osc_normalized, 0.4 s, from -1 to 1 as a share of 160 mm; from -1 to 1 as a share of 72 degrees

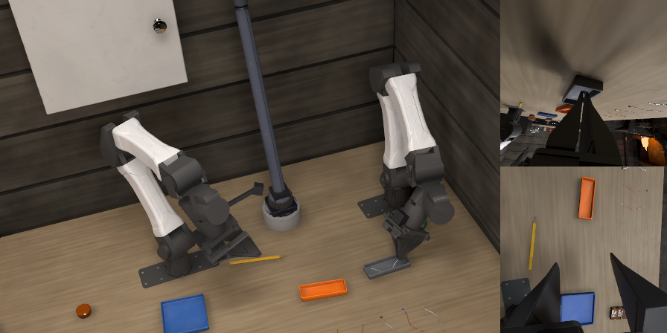R 220 -143 167, 23 36 -90, 95 10 28, 75. L 266 211 26, 12 -59 -80, 98 18 1, 4. Camera 1426 -402 1419, -75 18 -64, 31 95 -10

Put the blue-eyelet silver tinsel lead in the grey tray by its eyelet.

[0.000, 0.000, 0.000, 0.000, 0.000, 0.000, -1.00, 0.001, 0.008, -0.033, 0.000, 0.002, 0.000, 0.93]
